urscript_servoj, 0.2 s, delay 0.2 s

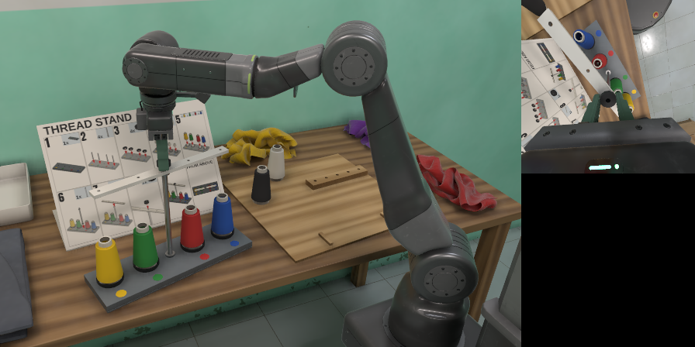R joints -55 35 54 0 91 160, 438 432 268, 0 0 -100, -97 25 0, 28. Torso joints 357. Base. Camera -488 649 777, 78 -37 -50, -41 -91 3
servoj([-0.9655, 0.6190, 0.9340, -0.0013, 1.5893, 2.7911])
rq_move(190)
set_torso([0.357])
set_base([0.000, 0.000, 0.0000])

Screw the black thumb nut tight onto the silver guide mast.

servoj([-0.9649, 0.6214, 0.9348, -0.0013, 1.5877, 2.9292])
rq_move(155)
set_base([0.000, 0.000, 0.0001])
